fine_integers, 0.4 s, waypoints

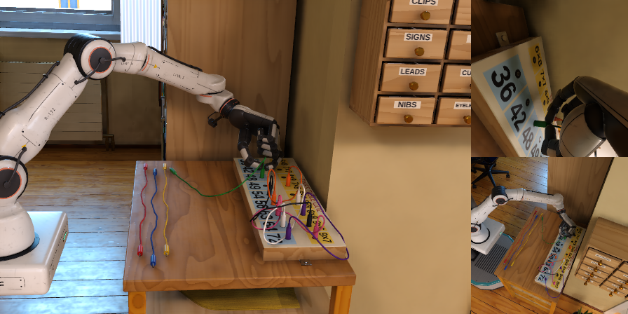R 726 229 844, 7 -72 -70, 100 8 1, 0, tips 21 54 155, 29 78 158, 9 64 89, -14 60 80, -31 60 73. Base. Camera 454 -1250 1438, 12 93 -35, 99 -11 5
72649,22927,84357,16678,18024,-6967,0,2069,5444,15543,2924,7780,15790,924,6379,8869,-1445,6032,7998,-3119,5954,7269,0,0,0

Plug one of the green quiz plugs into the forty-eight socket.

72682,23308,84685,16675,18024,-6980,273,2475,4852,15462,2511,8545,15621,877,6219,10171,-1434,5833,8888,-3014,5693,7941,-8,12,0
